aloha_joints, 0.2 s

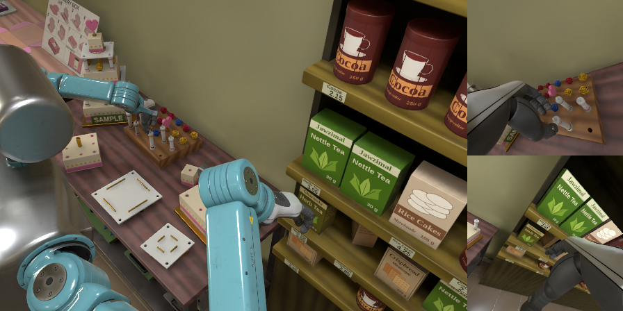R joints 126 76 -75 128 84 -97 59, 449 -330 397, 0 0 -100, 98 -18 0, 96, tips 15 -12 123, 21 106 124, 4 106 125. L joints 70 65 -66 117 37 -92 93, 528 374 144, 0 0 -100, -71 -70 0, 27, tips 15 -26 124, 24 -68 125, 7 -68 125. Torso joints 187. Base. Camera 112 -629 1007, 45 58 -68, 81 -59 3
[1.220, 1.131, -1.146, 2.037, 0.653, -1.610, 1.616, 0.29, 0.015, -0.026, 0.124, 0.024, -0.068, 0.125, 0.007, -0.068, 0.125, 2.204, 1.335, -1.315, 2.243, 1.468, -1.699, 1.037, 1.00, 0.015, -0.012, 0.123, 0.021, 0.106, 0.124, 0.004, 0.106, 0.125, 0.187, 0.000, 0.000, 0.000]

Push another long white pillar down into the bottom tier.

[1.187, 1.114, -1.161, 2.015, 0.615, -1.580, 1.634, 0.29, 0.015, -0.026, 0.124, 0.024, -0.069, 0.125, 0.007, -0.068, 0.125, 2.204, 1.334, -1.315, 2.243, 1.468, -1.699, 1.037, 1.00, 0.015, -0.012, 0.123, 0.021, 0.106, 0.124, 0.004, 0.106, 0.125, 0.187, 0.000, 0.000, 0.000]
